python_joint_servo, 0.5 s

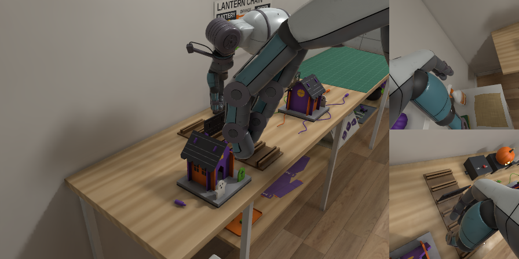R joints 118 35 -89 84 77 -103 124, 818 -171 215, -8 31 -95, 23 -92 -32, 26, tips 21 34 153, 29 81 154, 5 81 154. L joints 43 91 26 110 94 -97 21, 503 545 524, 0 0 -100, -100 0 0, 119, tips 21 14 152, 30 -130 154, 6 -130 154. Torso joints 469. Base. Camera 528 810 667, 31 -83 -47, -94 -34 -2
right.servo_j([2.053, 0.602, -1.559, 1.474, 1.347, -1.806, 2.156])
right.gripper.move(0.026)
right.move_thumb(0.021, 0.034, 0.153)
right.move_index(0.029, 0.081, 0.154)
right.move_middle(0.005, 0.081, 0.154)
left.servo_j([0.758, 1.588, 0.449, 1.927, 1.636, -1.698, 0.366])
left.gripper.move(0.119)
left.move_thumb(0.021, 0.014, 0.152)
left.move_index(0.030, -0.130, 0.154)
left.move_middle(0.006, -0.130, 0.154)
torso.move(0.469)
base.move(0.000, 0.000, 0.000)

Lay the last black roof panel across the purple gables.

right.servo_j([2.088, 0.603, -1.656, 1.464, 1.182, -1.769, 1.796])
right.move_thumb(0.021, 0.035, 0.153)
left.servo_j([0.759, 1.589, 0.450, 1.925, 1.637, -1.697, 0.365])
